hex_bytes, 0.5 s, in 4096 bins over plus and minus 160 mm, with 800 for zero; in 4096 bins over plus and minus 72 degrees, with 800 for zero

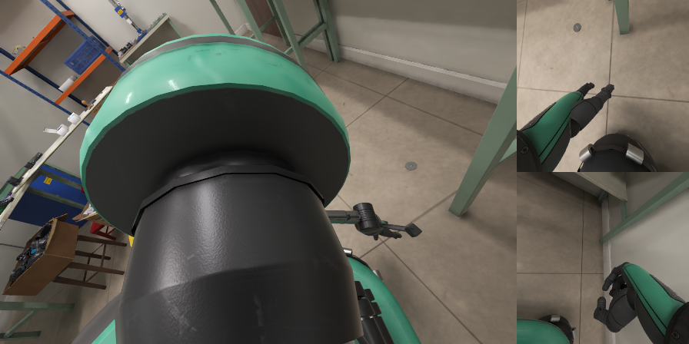R 179 529 -246, -32 94 -6, 94 31 -16, 5, tips 18 32 106, 18 61 108, 7 44 74, -10 40 66, -21 39 60. L -3 795 179, -23 83 -50, -34 -56 -76, 19, tips 69 -88 86, 27 -143 97, 3 -101 135, -18 -149 93, -49 -123 83. Base. Head 80 49. Camera 981, -41 71 58, 86 50 0

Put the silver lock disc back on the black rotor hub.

800800800800800800F19800800800800800800800800800800800800800800800800800800800800800CBE8008008008008008008008008007FF7F47EF8008008007F6A877AF800800
